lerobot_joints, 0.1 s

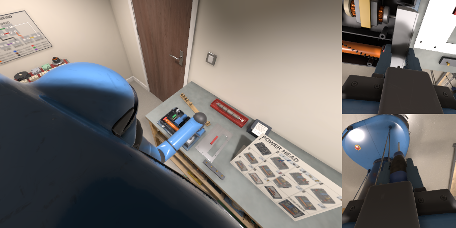R joints 4 -42 108 0 -66 1, 140 -219 797, 0 0 -100, -9 -100 0, 30. L joints -4 3 98 0 -101 3, 456 187 919, 0 0 -100, -2 -100 0, 30. Torso joints 814. Base. Head 44 56. Camera 82 49 1728, 40 39 -83, 70 -72 0
{"right_j1.pos": 3.9, "right_j2.pos": -42.1, "right_j3.pos": 108.1, "right_j4.pos": 0.1, "right_j5.pos": -65.8, "right_j6.pos": 1.1, "right_grip.pos": 32, "left_j1.pos": -4.4, "left_j2.pos": 3.2, "left_j3.pos": 97.9, "left_j4.pos": -0.1, "left_j5.pos": -100.9, "left_j6.pos": 3.4, "left_grip.pos": 32, "t1.pos": 813.5, "forward.pos": 0.0, "left.pos": 0.0, "turn_left.pos": 0.0, "pan.pos": 44.1, "tilt.pos": 55.9}

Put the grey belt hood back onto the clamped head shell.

{"right_j1.pos": 3.9, "right_j2.pos": -42.2, "right_j3.pos": 108.1, "right_j4.pos": 0.1, "right_j5.pos": -65.8, "right_j6.pos": 1.1, "right_grip.pos": 0, "left_j1.pos": -4.4, "left_j2.pos": 3.2, "left_j3.pos": 96.6, "left_j4.pos": -0.1, "left_j5.pos": -99.7, "left_j6.pos": 3.4, "left_grip.pos": 0, "t1.pos": 813.5, "forward.pos": 0.0, "left.pos": 0.0, "turn_left.pos": 0.0, "pan.pos": 44.1, "tilt.pos": 55.8}
